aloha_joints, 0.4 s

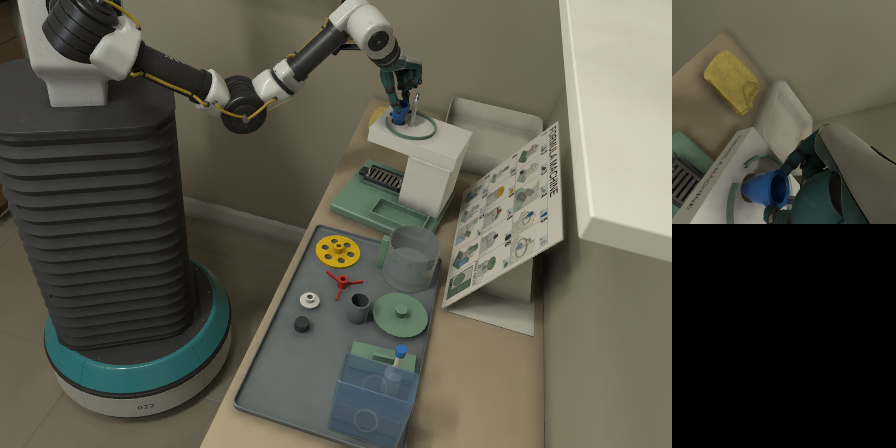R joints 54 -5 84 9 -94 -49, 665 -174 1020, 29 -26 -92, 67 74 0, 21, tips 14 22 124, 14 70 126, 7 45 62, -10 43 56, -22 42 50. Torso joints 318. Base. Camera 158 -1181 1633, 27 69 -67, 96 -27 11
[0.947, -0.086, 1.468, 0.155, -1.638, -0.856, 0.22, 0.014, 0.022, 0.124, 0.014, 0.070, 0.126, 0.007, 0.045, 0.062, -0.010, 0.043, 0.056, -0.022, 0.042, 0.050, 0.318, 0.000, 0.000, 0.000]

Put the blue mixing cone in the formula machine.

[0.946, -0.087, 1.460, 0.155, -1.631, -0.856, 0.06, 0.015, 0.036, 0.121, 0.017, 0.056, 0.122, 0.007, 0.044, 0.063, -0.011, 0.043, 0.056, -0.022, 0.042, 0.050, 0.318, 0.000, 0.000, 0.000]
